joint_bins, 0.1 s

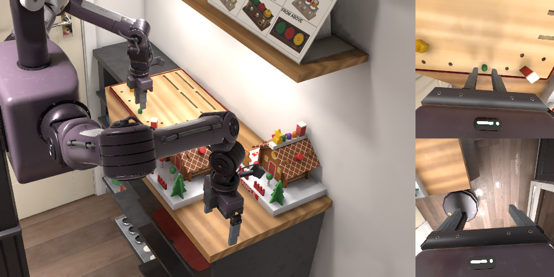R joints -1 121 -4 122 -68 23 126, 363 -400 192, 0 0 -100, 0 -100 0, 110. L joints 109 60 -129 95 -67 7 -53, 476 365 58, 0 0 -100, 5 -100 0, 30. Torso joints 770. Base. Camera -181 -1216 1169, 42 69 -59, 88 -48 6

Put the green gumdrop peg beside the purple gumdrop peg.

127 128 128 128 129 127 128 255 119 129 135 126 129 124 127 71 129 128 128 128
